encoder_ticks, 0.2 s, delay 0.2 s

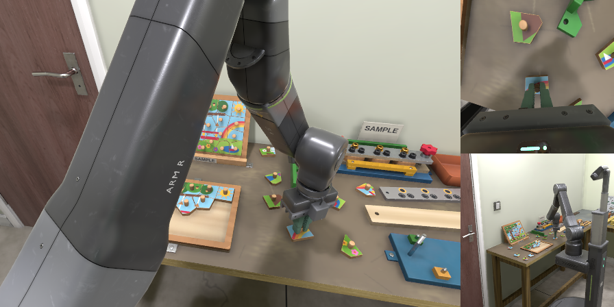R joints 31 47 92 0 40 -61, 438 -300 826, 0 0 -100, 50 -87 0, 10. Torso joints 449. Base. Camera 27 -186 1331, 79 12 -60, 16 -99 2
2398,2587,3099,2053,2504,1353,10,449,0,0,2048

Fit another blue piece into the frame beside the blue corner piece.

2381,2531,3106,2053,2554,1407,0,449,0,0,2048
